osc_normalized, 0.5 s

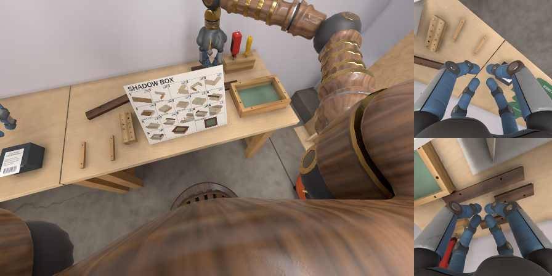R 738 -212 182, -1 -1 -100, 91 42 -1, 17, tips 0 -18 179, 18 0 178, 0 18 179, -18 0 179. L 474 520 338, 0 0 -100, -99 15 0, 28, tips 0 23 179, 23 0 178, 0 -24 179, -24 0 179. Base. Camera 95 -14 743, 41 -11 -91, -26 -97 0

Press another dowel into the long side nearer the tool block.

[0.060, 0.738, 0.019, 0.010, -0.003, 0.149, 0.83, 0.000, 0.000, 0.000, 0.000, 0.000, 0.000, 0.000, 0.000, 0.000, 0.000, 0.000, 0.000, 0.000, 0.003, -0.002, 0.000, 0.000, 0.000, 0.72, 0.000, 0.000, 0.000, 0.000, 0.000, 0.000, 0.000, 0.000, 0.000, 0.000, 0.000, 0.000, 0.000, 0.000, 0.000]
